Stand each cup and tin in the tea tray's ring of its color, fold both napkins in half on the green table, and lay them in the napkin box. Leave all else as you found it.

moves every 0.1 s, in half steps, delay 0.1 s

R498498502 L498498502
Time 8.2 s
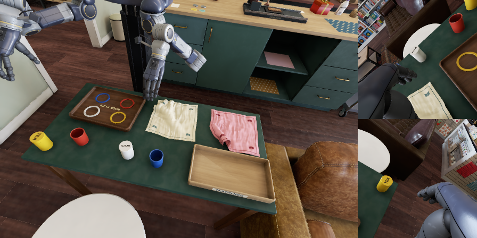C550 R358602390500600500470500405096t515488623i521606624m504606625r487607622l472604602e322591467 L477624398500600500530500595096t515512623i521394624m504394625r487393622l472396602e532622461

B500503501
B502511502
L502500502 B504522505
R508500499 B505532507
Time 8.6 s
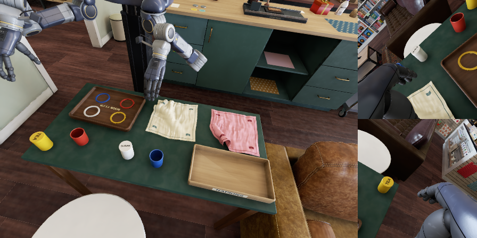C550 R361601388501600500471500404096t515488623i521606624m504606625r487607622l472604602e327591464 L481623397500600500529500596096t515512623i521394624m504394625r487393622l472396602e537622459

B506542509
B507550511
B508556512
B509559513
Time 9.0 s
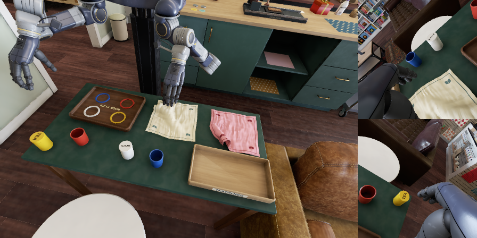C550 R383602378500600500473500404096t515488623i521606624m504606625r487607622l472604602e342591455 L502624390500600500527500596096t515512623i521394624m504394625r487393622l472396602e552622456

B509562514
B509562514
B509561513
B509558513
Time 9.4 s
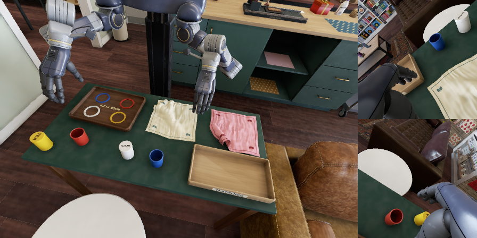C550 R415602364500600500477500403096t515488623i521606624m504606625r487607622l472604602e370591440 L533624381500600500523500597096t515512623i521394624m504394625r487393622l472396602e580622449

B508553512
B507546510
B506538508
B504529506
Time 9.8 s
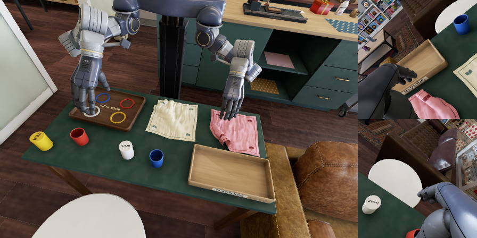C550 R441602354500600500481500402096t515488623i521606624m504606625r487607622l472604602e395591427 L559624375499600500519500598096t515512623i521394624m504394625r487393622l472396602e604622444

B503518504
B501507502
hold
hold
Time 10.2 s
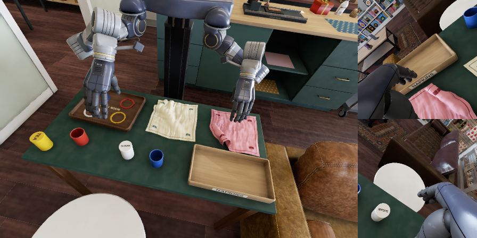C550 R449602351500600500482500402096t515488623i521606624m504606625r487607622l472604602e404591423 L566624373500600500518500598096t515512623i521394624m504394625r487393622l472396602e613622442

hold
hold
hold
hold
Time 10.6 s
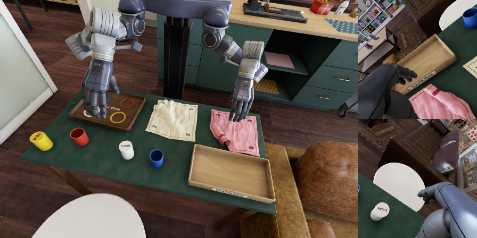C550 R448602351500600500482500402096t515488623i521606624m504606625r487607622l472604602e404591423 L566624373500600500518500598096t515512623i521394624m504394625r487393622l472396602e613622443

hold
hold
E496507
E485529
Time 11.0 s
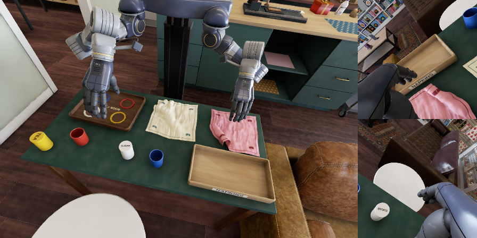C550 R448602351500600500482500402096t515488623i521606624m504606625r487607622l472604602e404591423 L566624373500600500518500598096t515512623i521394624m504394625r487393622l472396602e613622443

E471556
E462574
E465570
E477546
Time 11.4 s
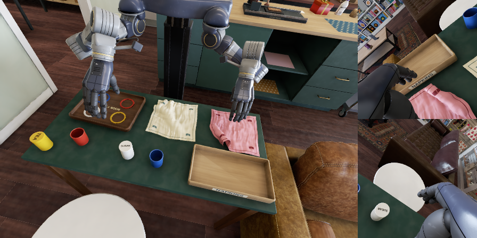C550 R448602351500600500482500402096t515488623i521606624m504606625r487607622l472604602e404591423 L566624373500600500518500598096t515512623i521394624m504394625r487393622l472396602e613622443

hold
hold
hold
hold
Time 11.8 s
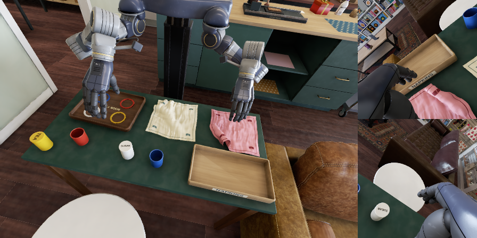C550 R448602351500600500482500402096t515488623i521606624m504606625r487607622l472604602e404591423 L566624373500600500518500598096t515512623i521394624m504394625r487393622l472396602e613622443

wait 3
Rr500498500
Ri501500500m501500500r500475500l501490505
Ri502500500m502500500r501445484l504460505
Ri502500500r502441458l507438483
Rr502463446l506449456
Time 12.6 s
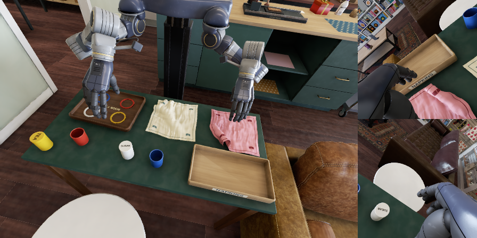C550 R448602351500600500482500402096t515488623i523605624m505606625r488563614l475576610e404591423 L566624373500600500518500598096t515512623i521394624m504394625r487393622l472396602e613622443

Rr501488463l503477457
Rl500498474
Rr500501497l500500494
R500504500500498500500t500505501i500492501m500495500r501501499l500501496
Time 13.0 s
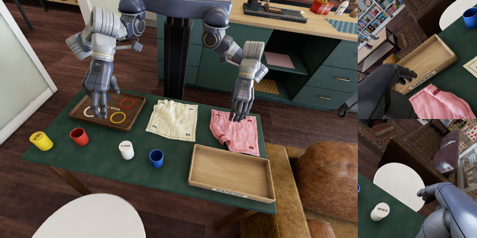C550 R448602351500600500482500402096t515488623i523606624m506606625r490540567l478539562e404591423 L566624373500600500518500598096t515512623i521394624m504394625r487393622l472396602e613622443

R505518493500492500500t500512501m500488500
R509538484500486500500t500508501i501493501m500488500r500500499
R515560473500478500500t500506500i501495500m500495500
R520576466500472500500t500504500i500498500m500499500
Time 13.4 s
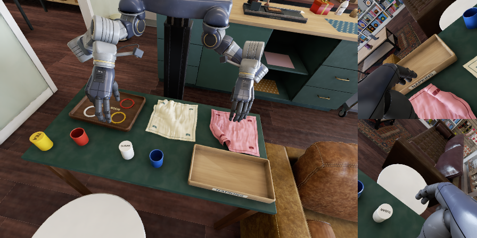C550 R450608348500600501490501401083t515498624i524597626m506595625r490540566l478539560e404594423 L566624373500600500518500598096t515512623i521394624m504394625r487393622l472396602e613622443

R521584461498468500500t500512501i499494500m500496500r500500498l501500498
R520584464498468498500t500504500i500499500m500498500r500499500l501500500e511544502
R517584468498472498500t500498500r500500501e511538502
R514582475498478500500r500500501e513536502
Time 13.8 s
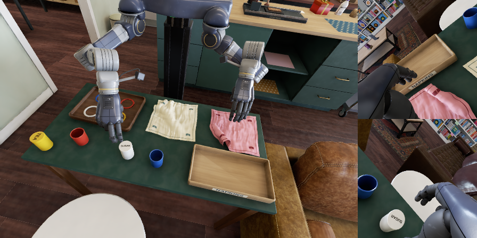C550 R455626340500600501513501401072t515505625i523592626m506592625r490540565l479539559e407604423 L566624373500600500518500598096t515512623i521394624m504394625r487393622l472396602e613622443

R510566486500488500500
R503544495500496498500
R498520500
R496504503498500500500
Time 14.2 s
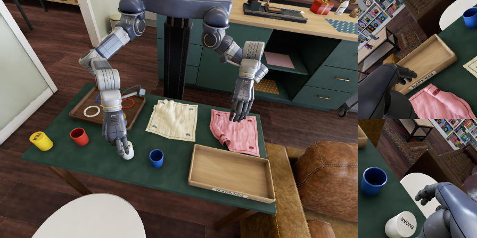C550 R457640336500600501522501402077t515501625i524593626m506593625r490540566l479539559e409611424 L566624373500600500518500598096t515512623i521394624m504394625r487393622l472396602e613622443

hold
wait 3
R499498504
R499496504
hold
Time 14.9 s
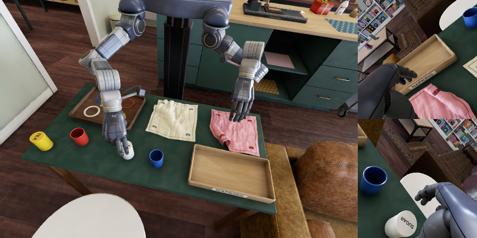C550 R457640337500600500522500402078t515501625i524593626m506593625r490540566l479539559e409611424 L566624373500600500518500598096t515512623i521394624m504394625r487393622l472396602e613622443

hold
R498502502m501499500
R498516502t500504500i500496500m501495500
R496534503m500495500
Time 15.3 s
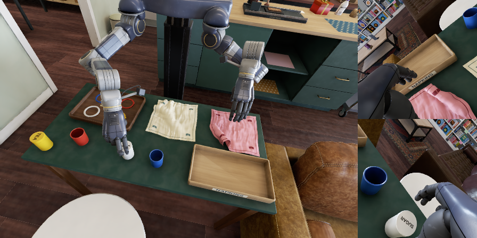C550 R457640337500600500522500402078t515501625i524593626m506593625r490540566l479539559e409612424 L566624373500600500518500598096t515512623i521394624m504394625r487393622l472396602e613622443

R496548503t500504500i500496500m500495500
R496554503t500504500i500496500m500495500
R498548502t500504500i500496500m500495500
R498538502t500504500i500496500m500495500
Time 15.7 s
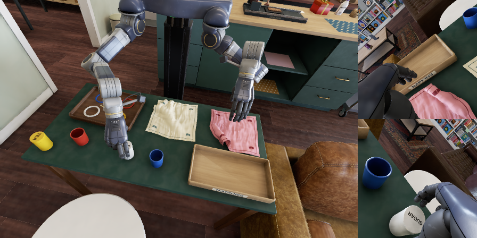C550 R456649337500600500522500402067t515505625i524588626m506586625r490540566l479539559e409617427 L566624373500600500518500598096t515512623i521394624m504394625r487393622l472396602e613622443

R500520502t500504500i500496500m500495500
Rt500504500i500495500m500495500
Rt500504500i500495500m500495500
Rt500504500i500495500m500495500
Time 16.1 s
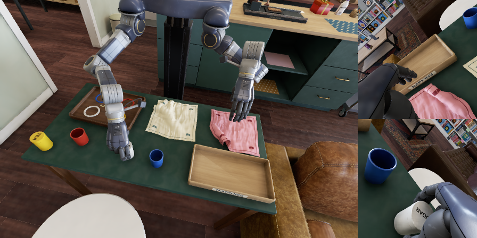C550 R456655337500600500522500402055t515511625i524582626m506579625r490540566l479539559e409620428 L566624373500600500518500598096t515512623i521394624m504394625r487393622l472396602e613622443

Rt500504500i500495500m500495500
Rt500504500i500495500m500495500
R498498502t500504500i500495500m500500499
Rt500499500i500494500m500501500
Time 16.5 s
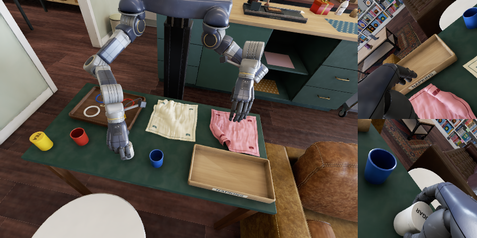C550 R456655337500600500522500402046t515514625i524576626m506574626r490540566l479539559e409620428 L566624373500600500518500598096t515512623i521394624m504394625r487393622l472396602e613622443

Rt500501500i500499500m500498500
Rt500510499i499496499m500494499r500500499l500500499
Rt501520497i499493498m500490497r500500497l500500497
Rt502524496i499490498m500489497
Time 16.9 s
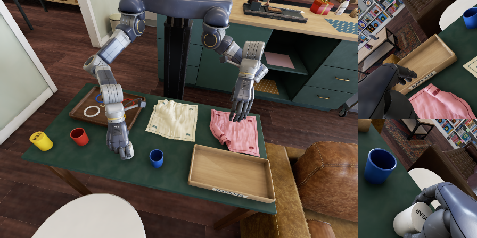C550 R456655337500600500522500402044t515515625i524574625m506574625r490540566l479539559e409620428 L566624373500600500518500598096t515512623i521394624m504394625r487393622l472396602e613622443

Rr500500497l501500497
R498494502t502523495i499488498m499488497r500500497l501501498
R498478502l501501498e497484494
R497456505r500500497l500500498e492474491
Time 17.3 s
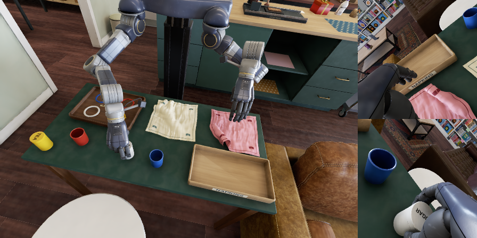C550 R456654337500600500522500402042t516516625i524574625m506573625r490540562l479540555e409618427 L566624373500600500518500598096t515512623i521394624m504394625r487393622l472396602e613622443

R488432514500504500500e487470494
R476422527500506500500t501522495r500501497l500500498e478472502
R456444547500512500500e462490523
R439474564500516500500e451510544
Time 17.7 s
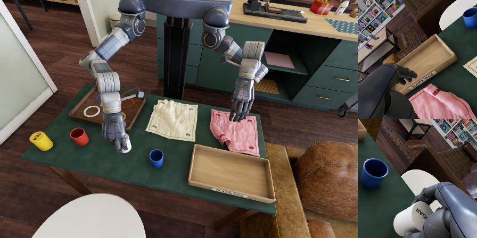C550 R454642339500600500519500402042t516516624i524574625m505573626r490540559l479540553e406614427 L566624373500600500518500598096t515512623i521394624m504394625r487393622l472396602e613622443

R430490572500518500500r500501498l500501499e447520556
R430498574502520500500e452524560
R430502574502520500500e459526563
R430500574502518500500r499501499l500501499e461524566
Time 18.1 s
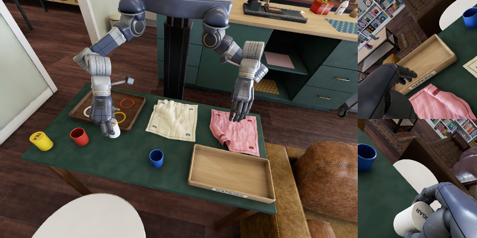C550 R438638356500600500503500400042t516516624i524573625m505573625r490541557l478541552e392619443 L566624373500600500518500598096t515512623i521394624m504394625r487393622l472396602e613622443

R430500574502518500500e466522567
R430500574500520500500e470520571
R430500572500520500500
R430500572502518500500
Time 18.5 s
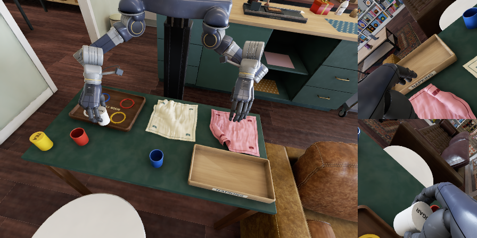C550 R424638370500600499491499400042t516516624i524573625m505573625r490542556l478542551e387623455 L566624373500600500518500598096t515512623i521394624m504394625r487393622l472396602e613622443

R430498574502518500500
R432500574502520500500
R435510569500518502500e495518574
R440520562500516502500
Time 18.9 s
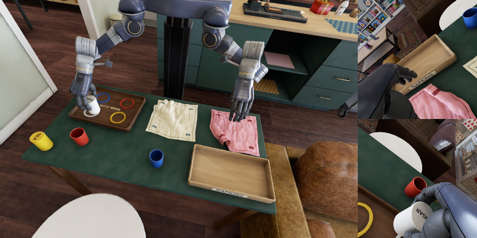C550 R409638386501600500476500403042t516516624i524573625m505573625r490542556l478542551e384628471 L566624373500600500518500598096t515512623i521394624m504394625r487393622l472396602e613622443

R463530541502510500500
R485534517502504500500
R497522505
hold
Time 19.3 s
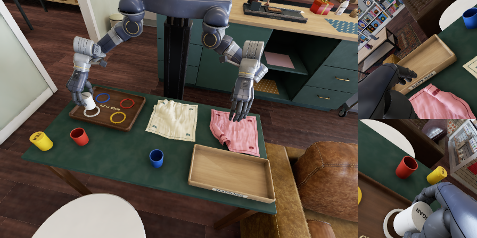C550 R400645395500600500468500405042t516516624i524573625m505573625r490542556l478542551e386634484 L566624374500600500518500598096t515512623i521394624m504394625r487393622l472396602e613622443

hold
hold
R500514498
R499530494
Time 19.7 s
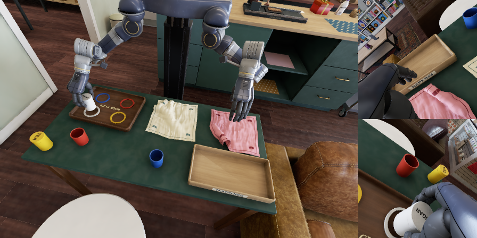C550 R400646395500600500468500405042t516516624i524573625m505573625r490542556l478542551e387634484 L566624373500600500518500598096t515512623i521394624m504394625r487393622l472396602e613622443

R499530496
R500520500
R500510502
R500502502
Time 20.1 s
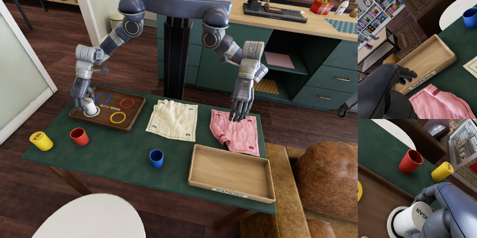C550 R400652394500600500468500405042t516516624i524573625m505573625r490542556l478542551e389638485 L566624373500600500518500598096t515512623i521394624m504394625r487393622l472396602e613622443

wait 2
Rt500523495i498489497m501488496r500501500
Rt500517497i498491498m501491497
Rt500506499i499497499m500497499
Rt501500500i500501500m499501500r500499500
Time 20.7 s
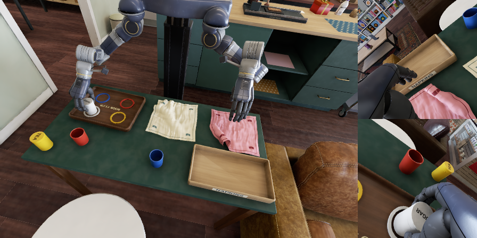C550 R400652394500600500468500405042t515516624i524573625m506573625r490543556l478542551e389638486 L566624373500600500518500598096t515512623i521394624m504394625r487393622l472396602e613622443

Rt501498500i500503500m499502500
Rt500497500i500504500m500503500
Rt500497500i500504500m500504500
R500500502t500490500i500512500m500513500r500500503l500498504
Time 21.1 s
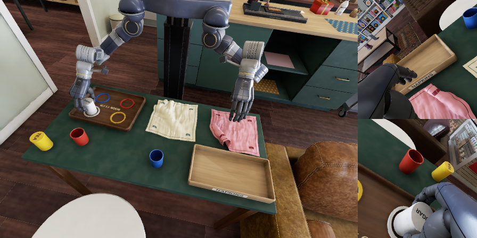C550 R400652394500600500468500405048t516513624i524576625m505575625r490542556l478542551e389638486 L566624373500600500518500598096t515512623i521394624m504394625r487393622l472396602e613622443

Rt500485500i500517500m501518500r500499503l500499503
Rt500489500r500499507l501498505
Rl501500503
Rl500500503
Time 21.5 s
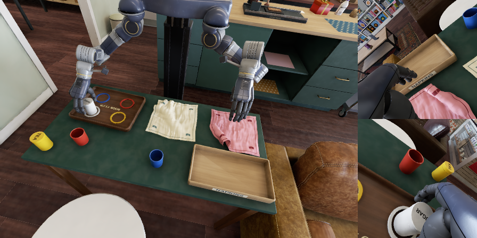C550 R400652394500600500468500405080t515499624i524594625m506593626r490541561l478540555e390638486 L566624373500600500518500598096t515512623i521394624m504394625r487393622l472396602e613622443

Rr500500502l500500502
R500496502r500500502
R500480502r500500502e489484494
R500458500l501500501e477472486
